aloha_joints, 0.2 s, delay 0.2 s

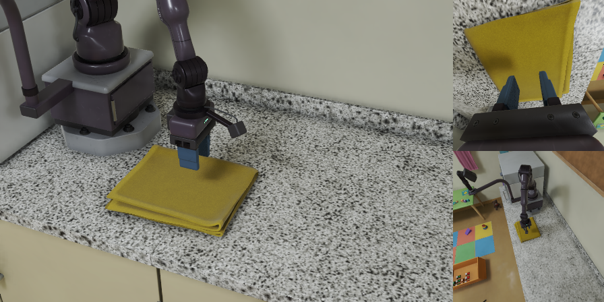R joints 25 35 -4 119 6 26 -34, 307 -165 103, 0 1 -100, 0 -100 -1, 39. Camera 736 -1014 750, -33 76 -56, 92 39 -1
[0.440, 0.617, -0.068, 2.083, 0.111, 0.447, -0.596, 0.41]

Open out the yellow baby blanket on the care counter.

[0.632, 0.744, -0.042, 2.052, 0.095, 0.350, -0.753, 0.41]
